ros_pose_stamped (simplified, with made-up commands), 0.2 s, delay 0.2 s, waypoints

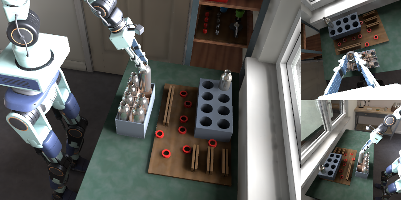R 457 56 319, 42 12 -90, 5 -99 -10, 28. Base. Camera 669 -811 1101, -13 65 -75, 98 21 1
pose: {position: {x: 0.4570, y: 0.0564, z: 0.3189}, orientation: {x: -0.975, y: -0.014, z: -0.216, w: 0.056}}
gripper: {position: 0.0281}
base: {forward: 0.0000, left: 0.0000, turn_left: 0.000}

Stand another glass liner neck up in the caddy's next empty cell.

pose: {position: {x: 0.4568, y: 0.0568, z: 0.2967}, orientation: {x: -0.975, y: -0.015, z: -0.217, w: 0.049}}
gripper: {position: 0.0184}
base: {forward: -0.0001, left: -0.0002, turn_left: 0.000}
